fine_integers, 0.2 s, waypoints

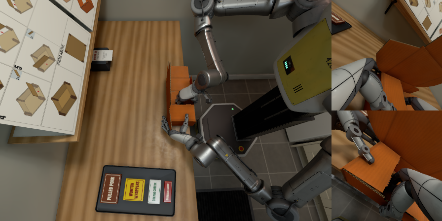R 489 -15 28, -27 3 -96, 96 -3 -28, 53, tips 14 20 133, 24 91 134, 6 87 135, -11 85 131. L 574 80 87, -5 -95 -30, -96 -4 28, 100, tips 10 5 134, 25 -112 135, 6 -111 135, -11 -109 132. Base. Camera 654 307 814, -4 -34 -94, -100 5 3
48914,-1458,2802,-20947,-20281,2631,5313,1355,1962,13342,2436,9069,13430,629,8721,13521,-1093,8481,13139,57368,8035,8737,15466,-12039,8244,9975,958,453,13384,2484,-11167,13511,638,-11118,13549,-1066,-10931,13167,0,0,0

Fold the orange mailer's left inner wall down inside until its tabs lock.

47905,-1608,1202,-21080,-20546,2597,5652,1253,1449,13393,2485,8825,13529,629,8877,13518,-1093,8887,13139,57368,8035,7537,16296,-12078,9262,9861,984,409,13398,2487,-11085,13533,639,-11082,13542,-1120,-10734,13201,34,-2,0
